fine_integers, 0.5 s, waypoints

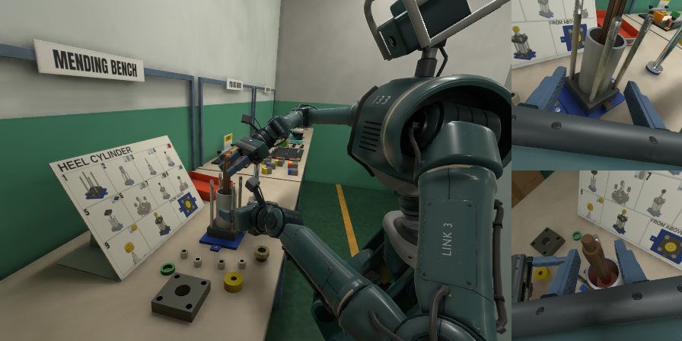R 490 28 218, 59 59 -55, 71 -71 1, 46. L 437 89 123, 69 -67 -28, -69 -72 1, 76. Base. Camera 255 674 430, 22 -93 -30, -97 -24 5
49007,2810,21762,-22964,-9572,-12417,4578,43686,8909,12327,20482,-8231,15278,7647,0,0,0

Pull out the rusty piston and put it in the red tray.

49013,2910,21831,-22965,-9577,-12420,4578,47601,4303,11548,20096,-8353,15423,7647,-8,4,0
